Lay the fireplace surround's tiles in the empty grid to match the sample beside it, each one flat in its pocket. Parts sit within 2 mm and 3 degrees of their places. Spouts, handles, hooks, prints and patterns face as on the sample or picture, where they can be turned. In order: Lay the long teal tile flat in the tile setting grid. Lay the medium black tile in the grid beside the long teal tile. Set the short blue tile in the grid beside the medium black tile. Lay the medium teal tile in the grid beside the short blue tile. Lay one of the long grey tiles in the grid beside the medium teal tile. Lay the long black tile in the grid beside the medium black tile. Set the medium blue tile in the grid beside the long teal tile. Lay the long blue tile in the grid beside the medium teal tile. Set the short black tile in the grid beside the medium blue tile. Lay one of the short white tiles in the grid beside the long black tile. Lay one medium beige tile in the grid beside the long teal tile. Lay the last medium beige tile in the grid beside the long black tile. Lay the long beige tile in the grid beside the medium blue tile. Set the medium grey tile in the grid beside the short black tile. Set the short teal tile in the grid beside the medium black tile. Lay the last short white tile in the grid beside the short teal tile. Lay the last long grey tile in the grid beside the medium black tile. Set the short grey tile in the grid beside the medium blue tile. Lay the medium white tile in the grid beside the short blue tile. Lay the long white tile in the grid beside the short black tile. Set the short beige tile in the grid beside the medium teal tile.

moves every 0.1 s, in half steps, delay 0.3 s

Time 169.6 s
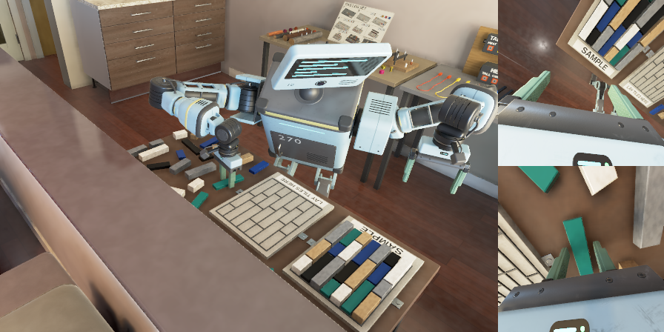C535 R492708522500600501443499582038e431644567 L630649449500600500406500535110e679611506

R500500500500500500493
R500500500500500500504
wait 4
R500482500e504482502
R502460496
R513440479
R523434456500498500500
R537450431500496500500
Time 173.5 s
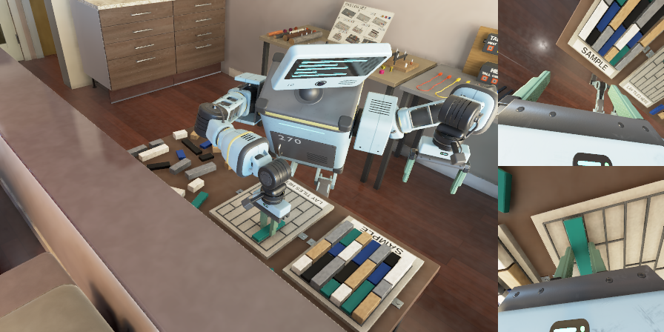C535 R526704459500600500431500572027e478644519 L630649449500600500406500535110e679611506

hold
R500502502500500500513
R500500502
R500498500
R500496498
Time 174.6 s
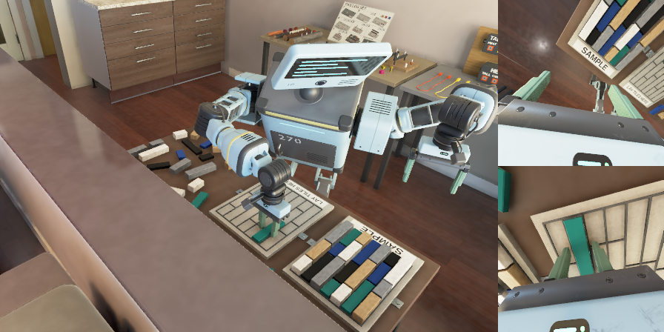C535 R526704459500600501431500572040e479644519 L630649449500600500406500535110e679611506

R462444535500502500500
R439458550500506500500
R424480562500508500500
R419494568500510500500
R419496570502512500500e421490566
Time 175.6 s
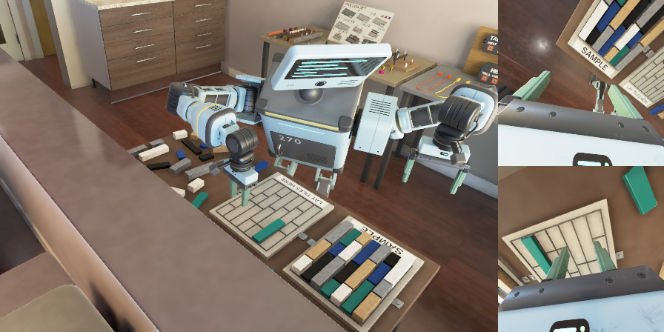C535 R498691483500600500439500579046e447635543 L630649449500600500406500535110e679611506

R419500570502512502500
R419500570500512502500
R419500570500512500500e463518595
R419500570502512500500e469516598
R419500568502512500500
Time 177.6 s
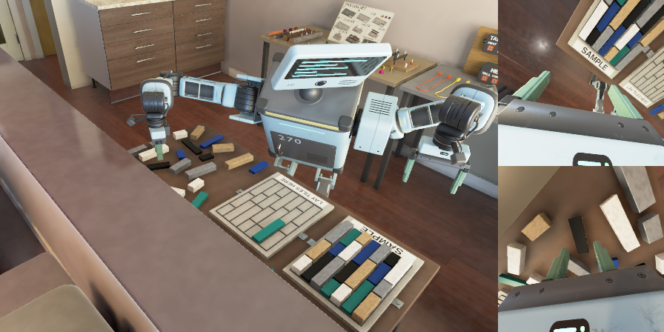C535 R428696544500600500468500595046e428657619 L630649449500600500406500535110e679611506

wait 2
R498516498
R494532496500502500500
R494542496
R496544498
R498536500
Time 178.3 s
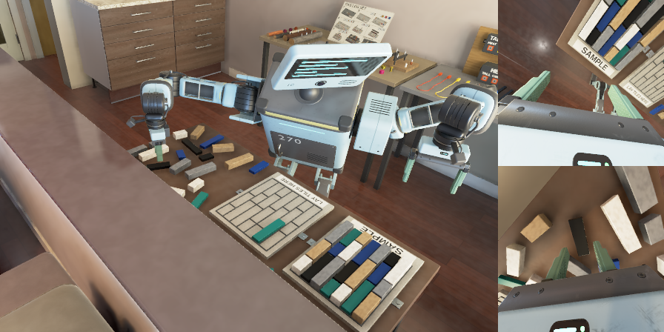C535 R428698544500600500468500595046e428657619 L630649449500600500406500535110e679611506

R498522500
R500510500
hold
hold
R500500500500500500474
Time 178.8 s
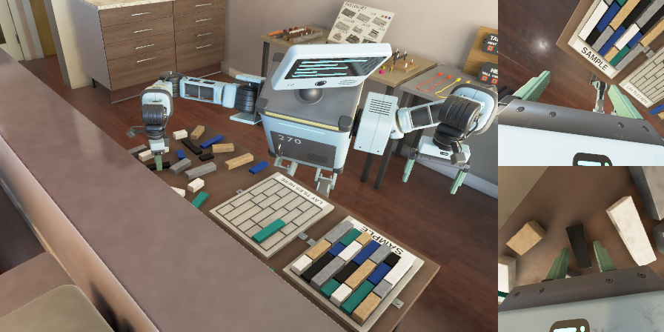C535 R427708543500600500469500595046e429658620 L630649449500600500406500535110e679611506

hold
hold
hold
hold
R500498500500500500492
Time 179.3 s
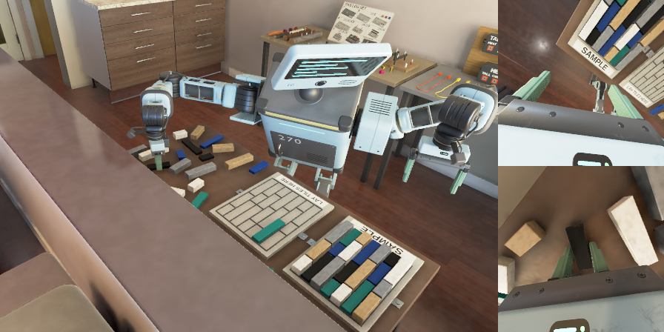C535 R427708543500600500469500595028e429658620 L630649449500600500406500535110e679611506

hold
R500500500
hold
R500496500
R500480500
R502462498
R517444489
R536434475500498500500
R561448457500492500500
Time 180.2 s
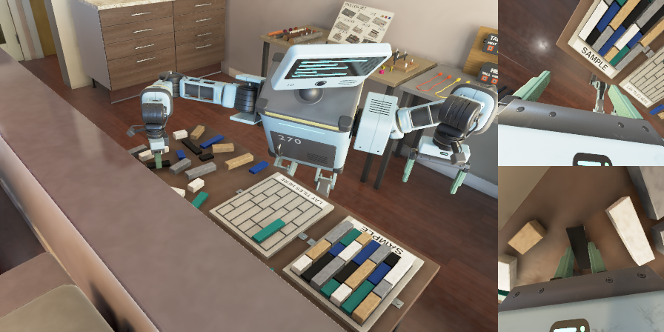C535 R427705543500600500469500595027e429658620 L630649449500600500406500535110e679611506

R580470446502490500500
R588490442502488500500e491468428
R590498441500488500500e495464426
R592500441498486498500
R590500441500486498500
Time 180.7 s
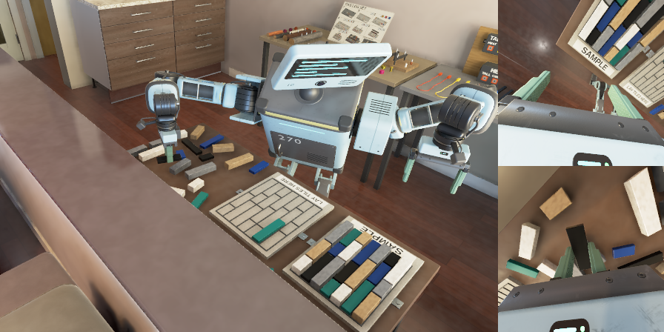C535 R441693533499600501464499593027e426653609 L630649449500600500406500535110e679611506

R590500439500486498500
R590500439500486500500e515472407
R590500441498486500500e525470404
R590498441498488498500e531476406
R590500441500488498500e537480405
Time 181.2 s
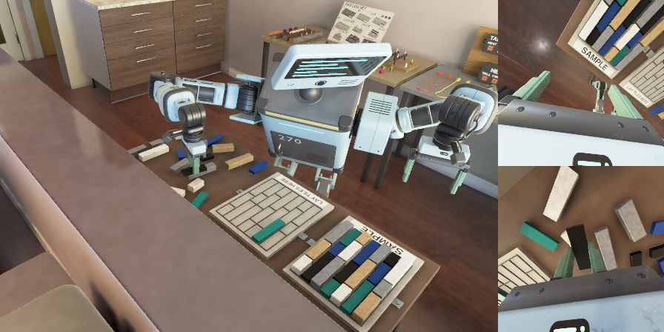C535 R466693517499600501452499588027e427645585 L630649449500600500406500535110e679611506

R590500439500486500500
R590500441500486500500
R590500441500486498500
R590500441498486498500e560490419
R588500442498488500500e570488421
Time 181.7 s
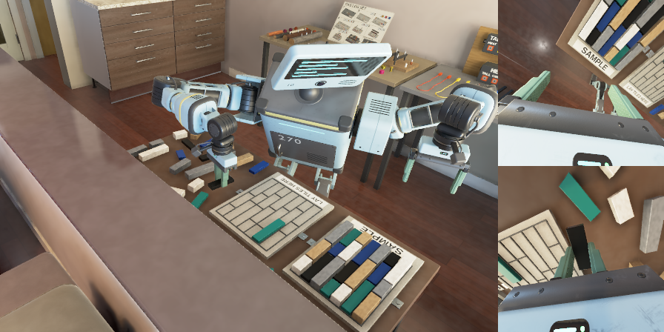C535 R492693499499600501440499580027e439638553 L630649449500600500406500535110e679611506

R588502442500488500500e575494424
R584508444500490500500e573502433
R569514455e559510450
R550520468e544512465
R525524482e521512482
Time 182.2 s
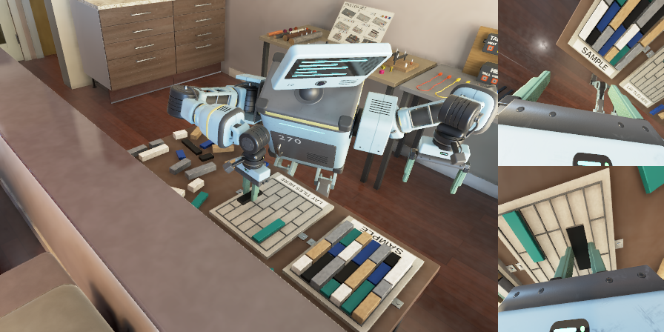C535 R514694485499600501432499573027e454637536 L630649449500600500406500535110e679611506

R508520493e506510494
R500518500e500506498
R500510500
R500504500
R500502502500498500500
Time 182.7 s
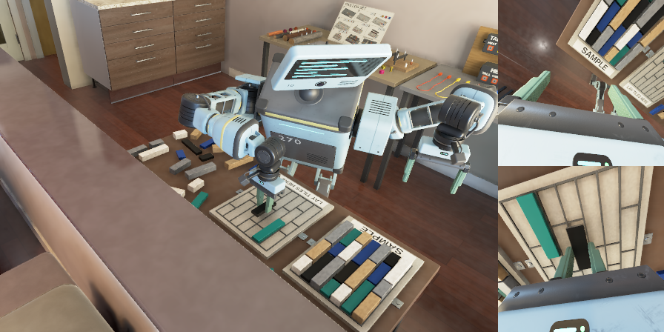C535 R523699479499600501431499573027e464640527 L630649449500600500406500535110e679612506

hold
hold
hold
R498508500
R498518500
R500520500
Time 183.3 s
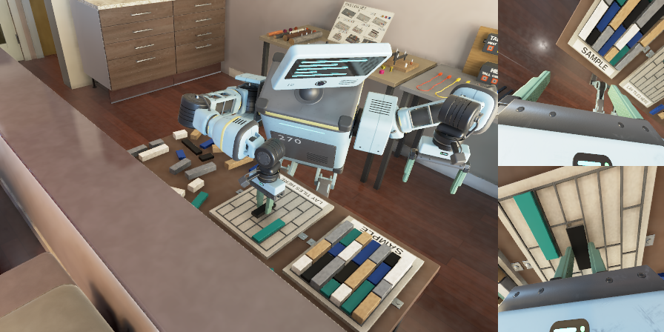C535 R523700479499600500431499572027e464640527 L630649449500600500406500535110e679611506

R500514500
R500512500
R500510500
hold
hold
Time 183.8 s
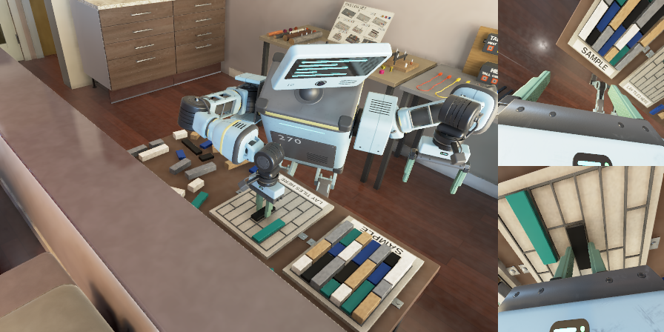C535 R523704479499600501431499572027e464642526 L630649449500600500406500535110e679611506

R500502500500498500513
R500500500
R500498500
R500496500
hold
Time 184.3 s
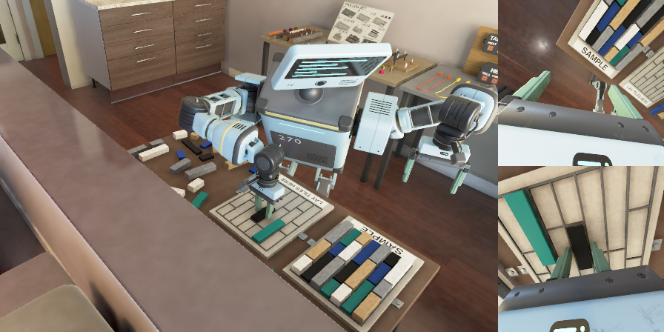C535 R523705479499600500430499572040e464643526 L630649449500600500406500535110e679611506

hold
hold
R500480500
R496460504500502500506
R481446519500508500500
R463444539500514500500
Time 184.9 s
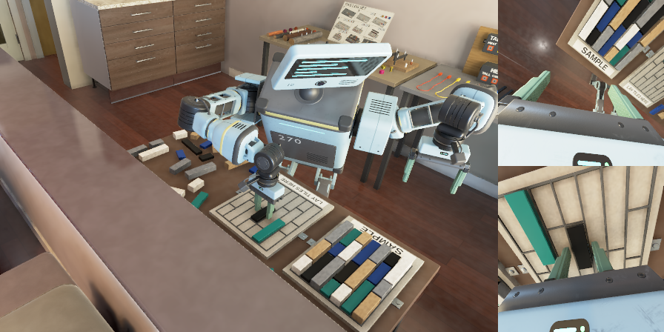C535 R523704479499600500430499571040e464642526 L630649449500600500406500535110e679611506

R450458552500524500500
R446480556502532500500e446480554
R450494554502536500500
R454498551500538500500
R453500549500538500500
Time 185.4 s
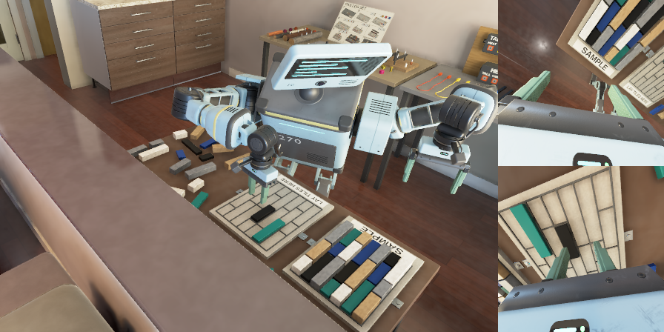C535 R516692486499600500438500579046e456636534 L630649449500600500406500535110e679611506

R453500547502538500500
R453500549502538500500
R453500549500538500500
R453500549500538500500e464498563
R453500547500538500500e469496564
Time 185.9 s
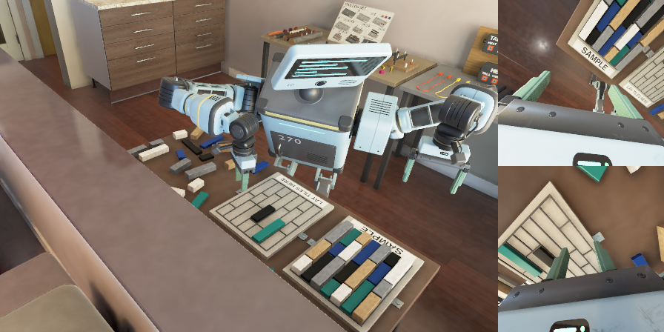C535 R503691500500600500469500595046e444635548 L630649449500600500406500535110e679611506

R453500547502538500500
R453498547502538500500
R453500549500536500500
R455500549500536502500
R453500549502538502500e479530564
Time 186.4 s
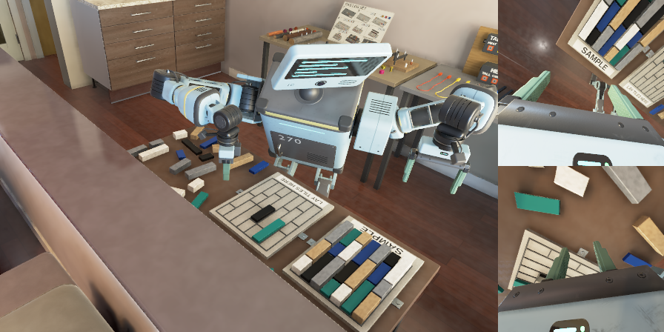C535 R490691514500600500505500600046e434635565 L630649449500600500406500535110e679611506

R453500547502538500500
R453500547500538500500
R453498549500538500500
R453500549500536500500
R455500547500536500500
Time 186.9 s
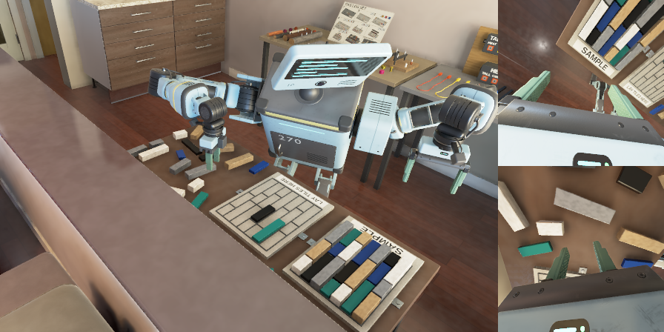C535 R478691527500600500540500592046e427642584 L630649449500600500406500535110e679612506

R455500547502538502500
R453500547502538502500
R453500547500536500500
R453500549500536500500
R448502556500538502500
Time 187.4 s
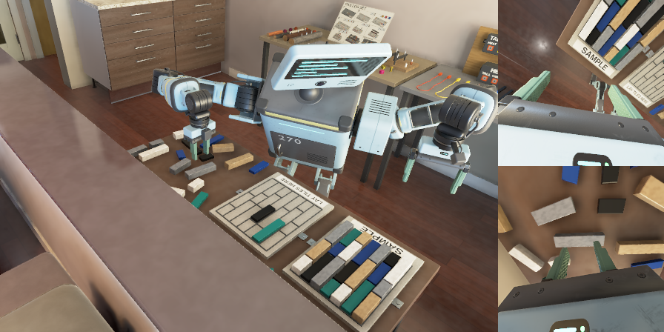C535 R465691540500600500569500572046e426650605 L630649449500600500406500535110e679612506

R444506558500536502500
R448510554502526500500
R457514545502514500500e524518556
R472518530
R485520517500502502500
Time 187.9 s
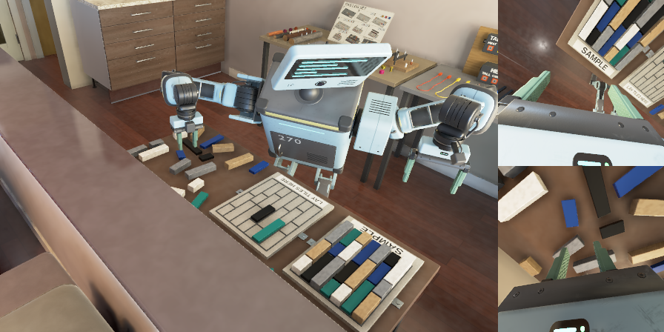C535 R452692555500600500590501544046e430659625 L630649449500600500406500535110e679612506

R494516506
R498510500500500500500
hold
hold
hold
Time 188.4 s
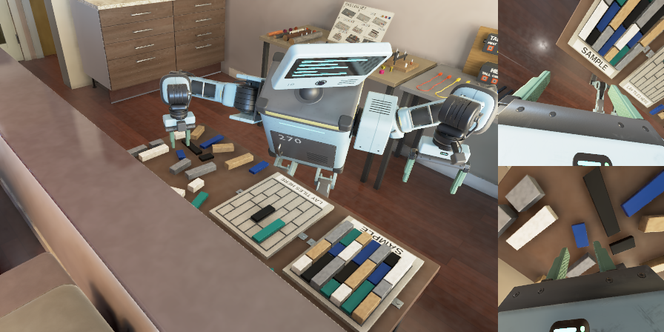C535 R445696562499600500593500537046e435663635 L630649449500600500406500535110e679611506

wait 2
R498516506
R497532512
R497542514500502500500
R499544510
R500536504
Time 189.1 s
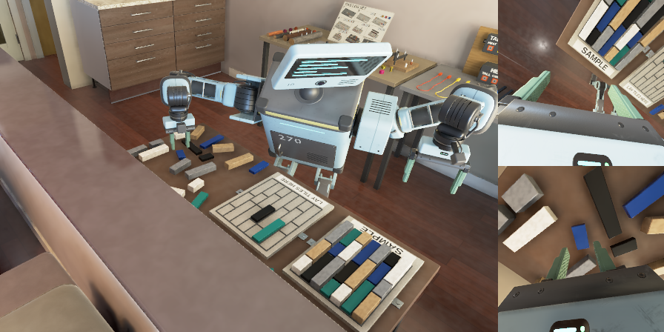C535 R445699563500600501593500538046e436663636 L630649449500600500406500535110e679611506

R500522500
R500510500
hold
hold
R500500500500500500475
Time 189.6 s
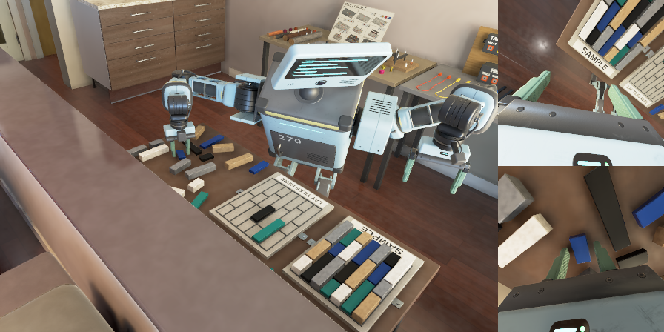C535 R445708564500600500593500537046e438664640 L630649449500600500406500535110e679611506

hold
hold
hold
hold
R500500500500500500493
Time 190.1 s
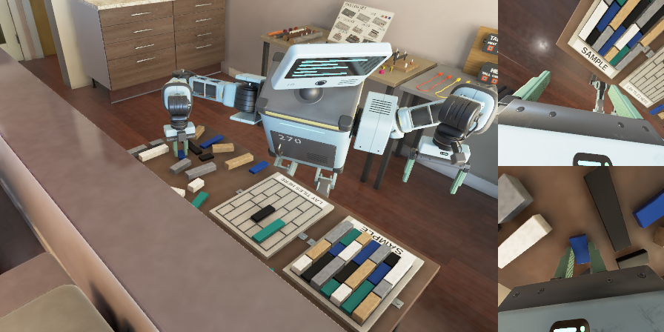C535 R445708564500600500593500537027e438664640 L630649449500600500406500535110e679611506

R500500500500500500504
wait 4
R500482500
R502460498
R515440485500492500500
R528430472500484500500
R541448461502474500500
R547474455502466500500
R547490455500462498500
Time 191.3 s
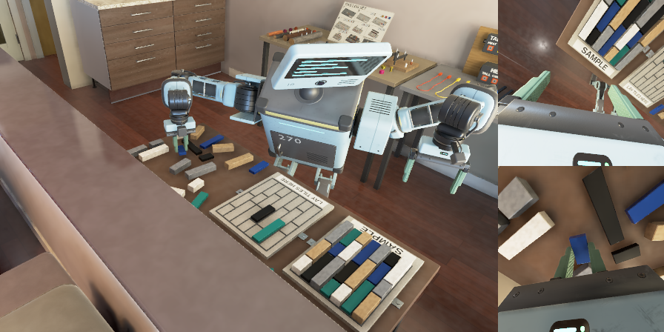C535 R446701563500600500592500539027e437663637 L630649449500600500406500535110e679611506

R547496457498462498500
R545500461498462500500
R545502461500462500500
R545502459500462498500
R545500459500462498500
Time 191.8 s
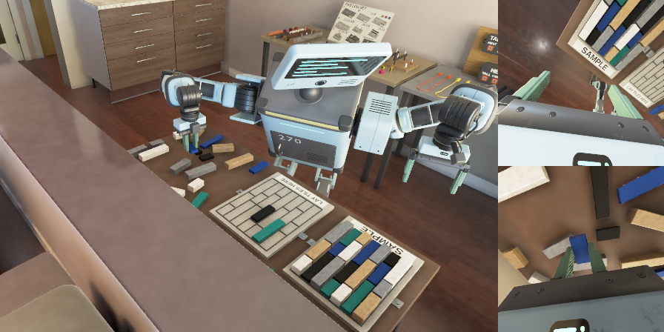C535 R458693552500600500576500565027e429656620 L630649449500600500406500535110e679611506

R545500461500464500500e495474432
R545500461500464500500
R545498461500462500500
R547500462500462498500
R547500462498462498500
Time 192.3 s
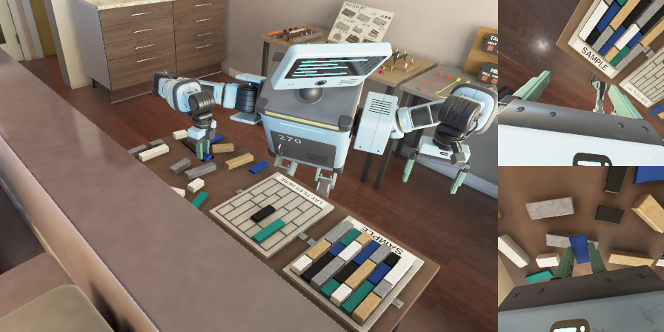C535 R471693540499600501545500589027e425649598 L630649449500600500406500535110e679611506

R545500463498462500500
R545500463500462500500e515480431
R547500460500464500500
R547498460500464500500
R545500463500462498500
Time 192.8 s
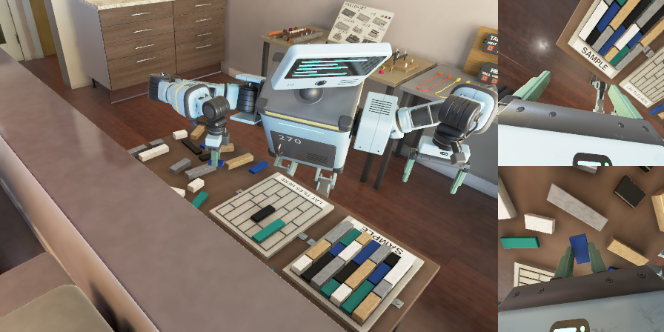C535 R482693531499600500514500599027e427646582 L630649449500600500406500535110e679611506

R545500463500462498500
R547500462498462500500
R547500462498462500500
R547500462500464500500e530492444
R545500463500464500500e534490445
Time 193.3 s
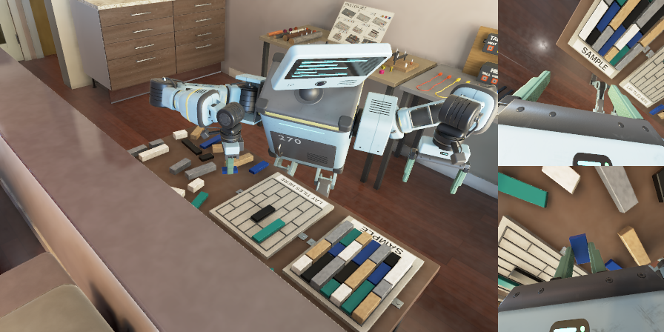C535 R495693520500600501479499598027e433643564 L630649449500600500406500535110e679611506

R547500460500462500500
R553504456500462498500
R557508454500466498500
R553514456498476500500
R545520463498486500500
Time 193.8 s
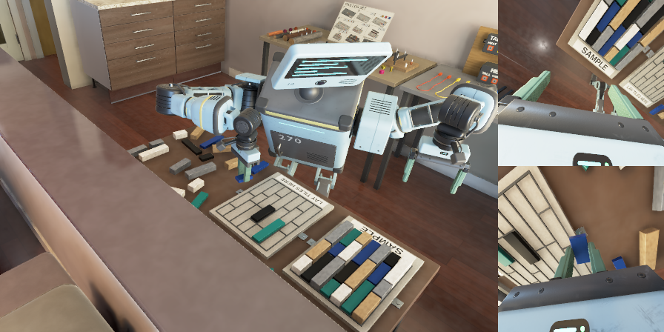C535 R508693509499600501446499584027e442642547 L630649449500600500406500535110e679611506

R526524478
R510522493
R502516500500500500500
R500512500
hold
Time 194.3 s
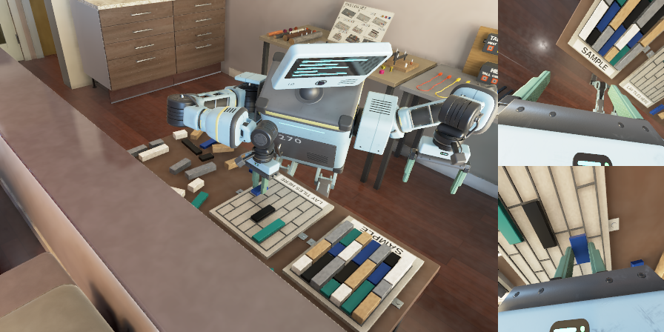C535 R520697499499600500431499572027e453645535 L630649449500600500406500535110e679611506

hold
hold
hold
hold
R498508500e498496502
R498518500
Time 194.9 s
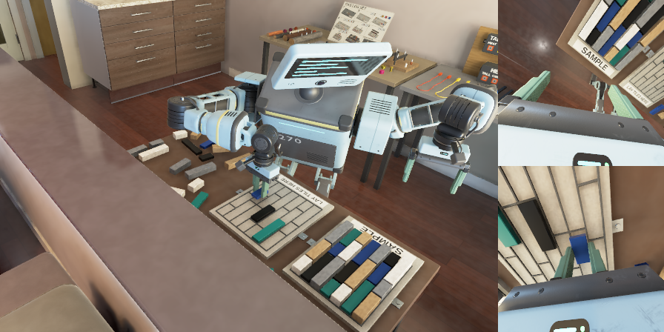C535 R520700499499600500431499572027e453646534 L630649449500600500406500535110e679611506

R500518500
R500516500
R500512500
R500510500
R500506500
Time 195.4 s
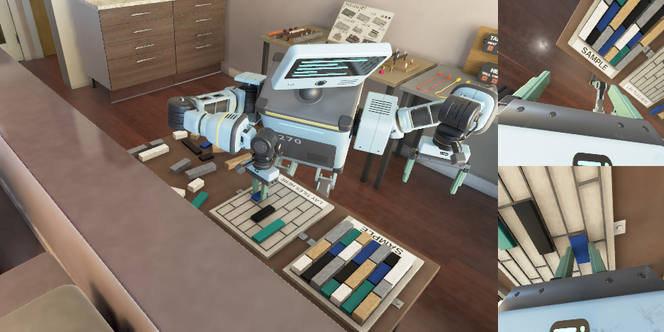C535 R520703499500600500431499572027e453647534 L630649449500600500406500535110e679611506

hold
R500504500
hold
R500504500500500500513
R500502500
R500498500
hold
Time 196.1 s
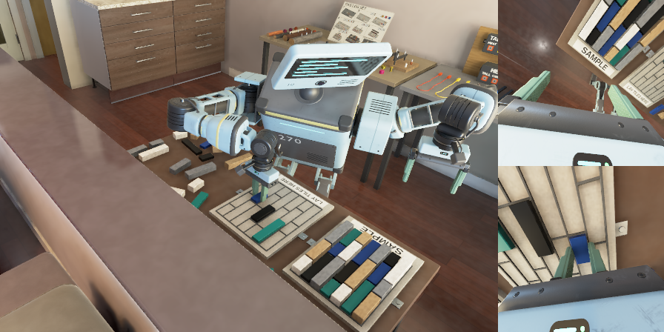C535 R520705499499600500431500572029e453648534 L630649449500600500406500535110e679611506

R500496500
hold
hold
hold
R500482500
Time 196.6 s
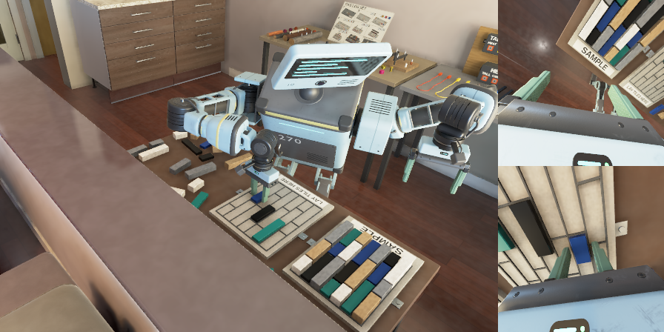C535 R520704499499600500431500572040e452647534 L630649449500600500406500535110e679611506

R494462500500500500506
R472446498500494500500
R446442498500488500500
R418458498500480500500
R399478495500474500500e450500560
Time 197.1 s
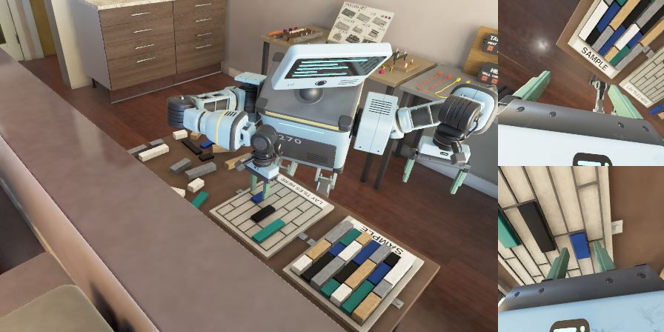C535 R519699499499600500430500572046e452646535 L630649449500600500406500535110e679611506

R391496496502474500500e450506564
R387500496500472500500
R391504496500472502500
R395506496500474502500
R414510498500480502500
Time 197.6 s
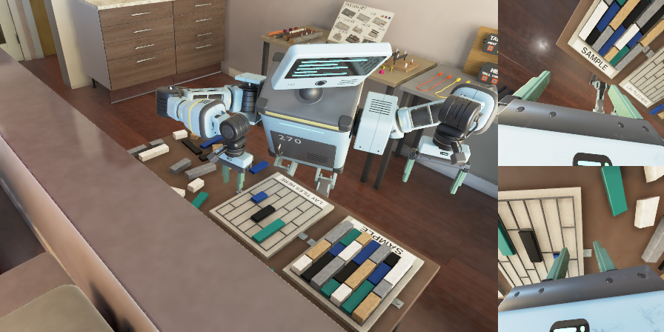C535 R494691498500600500417500556046e441644549 L630649449500600500406500535110e679611506

R434514497500488500500
R460518497500494500500
R480518499
R494514500
R498510500
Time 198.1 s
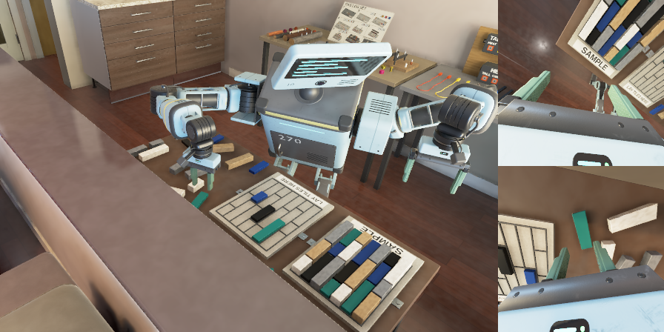C535 R471694497500600501408500540046e432649562 L630649449500600500406500535110e679611506

R500506500
hold
hold
hold
hold
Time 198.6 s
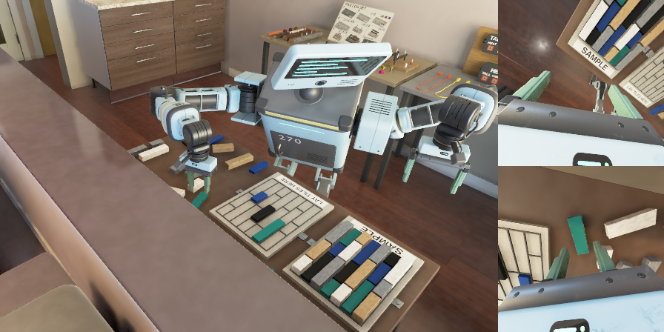C535 R470697497500600500408500539046e432650563 L630649449500600500406500535110e679611506

R498514494
R497530488
R497542488
R499546492e502514494
R500536496e500508498
R500522498
R500508500
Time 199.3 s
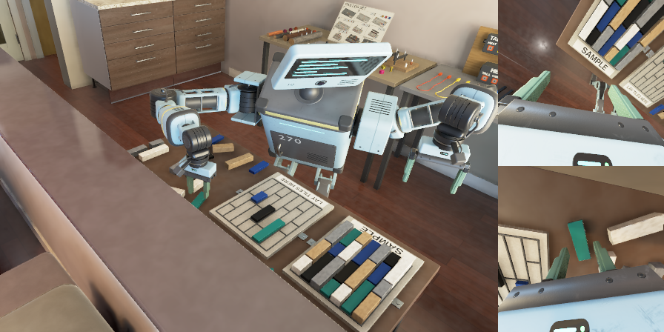C535 R469702496500600501408500539046e432653562 L630649449500600500406500535110e679611506

hold
hold
R500500500500500500474
hold
hold
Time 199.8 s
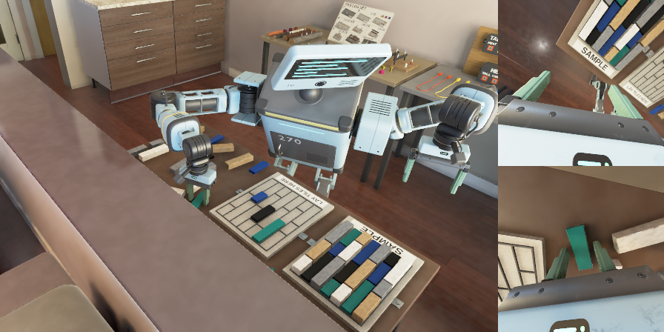C535 R469708495500600500408500539046e432654562 L630649449500600500406500535110e679612506

hold
hold
hold
R500482500500500500492
R502464500
R518444505500502500500
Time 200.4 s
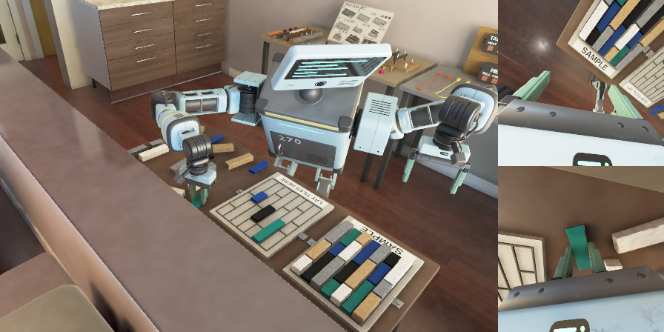C535 R469708495500600500408500539027e432654562 L630649449500600500406500535110e679612506

R541432511500506500500
R569446517500512500500
R590470524500518500500e518472469
R598488527502520500500
R602496527502520500500
